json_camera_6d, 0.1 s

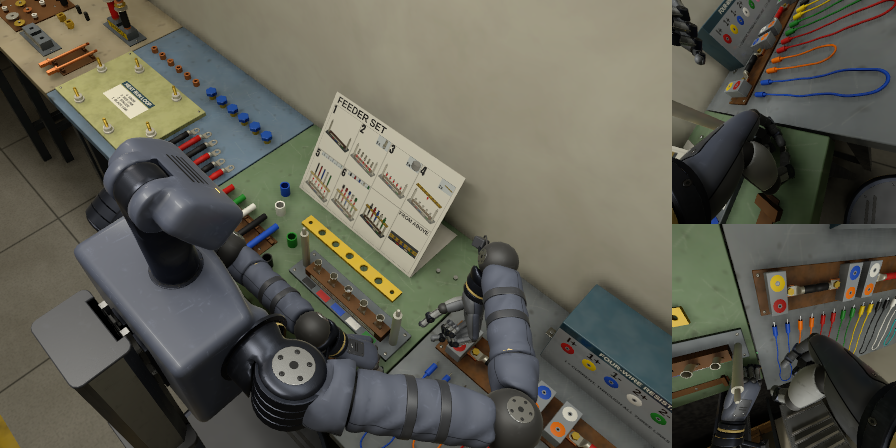R 198 221 1169, -83 44 34, 55 71 44, 19, tips 15 23 124, 15 70 125, 7 43 74, -10 40 66, -21 39 60. L 56 344 1281, 0 60 80, -100 -2 1, 2, tips 18 -34 106, 19 -58 107, 6 -43 73, -9 -40 65, -21 -39 58. Base. Camera 2027, 0 -60 -80
{"right": {"position": [0.198, 0.221, 1.169], "rotation": [0.044, -0.551, 0.833, 0.552, 0.709, 0.440], "gripper": 0.019, "thumb": [0.015, 0.023, 0.124], "index": [0.015, 0.070, 0.125], "middle": [0.007, 0.043, 0.074], "ring": [-0.010, 0.040, 0.066], "little": [-0.021, 0.039, 0.060]}, "left": {"position": [0.056, 0.344, 1.281], "rotation": [-0.020, 0.799, -0.601, -1.000, -0.017, 0.011], "gripper": 0.002, "thumb": [0.018, -0.034, 0.106], "index": [0.019, -0.058, 0.107], "middle": [0.006, -0.043, 0.073], "ring": [-0.009, -0.040, 0.065], "little": [-0.021, -0.039, 0.058]}, "base": [0.000, 0.000, 0.000]}

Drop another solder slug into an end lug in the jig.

{"right": {"position": [0.198, 0.220, 1.168], "rotation": [0.044, -0.551, 0.833, 0.552, 0.709, 0.440], "gripper": 0.019, "thumb": [0.015, 0.023, 0.124], "index": [0.015, 0.071, 0.125], "middle": [0.007, 0.043, 0.074], "ring": [-0.010, 0.040, 0.066], "little": [-0.021, 0.039, 0.060]}, "left": {"position": [0.056, 0.344, 1.281], "rotation": [-0.021, 0.800, -0.600, -1.000, -0.019, 0.010], "gripper": 0.000, "thumb": [0.018, -0.037, 0.104], "index": [0.019, -0.054, 0.106], "middle": [0.006, -0.043, 0.070], "ring": [-0.009, -0.040, 0.062], "little": [-0.020, -0.040, 0.056]}, "base": [0.000, 0.000, 0.000]}
